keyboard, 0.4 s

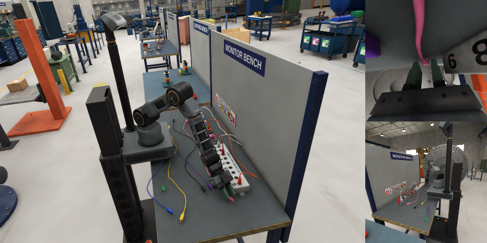R 148 825 743, 40 71 -58, 83 -1 56, 24. Base. Camera 853, -4 49 87, 100 8 0

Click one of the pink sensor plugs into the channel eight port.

> f4 s1 x24
